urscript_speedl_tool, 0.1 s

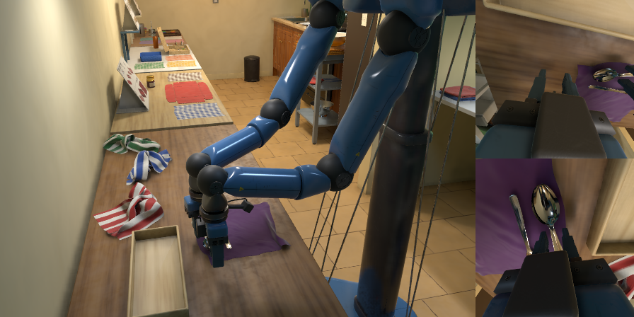R -119 712 1006, 0 100 0, -93 0 -37, 30. L -67 663 824, 0 100 0, -20 0 98, 35. Base. Camera 1540, -1 42 91, 100 2 0

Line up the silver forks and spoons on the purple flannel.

speedl(in_tool([0.001, -0.004, 0.032, 0.00, 0.00, 0.00]), a=5) # right
rq_move(174) # right
speedl(in_tool([0.000, 0.000, 0.000, 0.00, 0.00, 0.00]), a=5) # left
rq_move(160) # left
set_base([0.000, 0.000, 0.00])
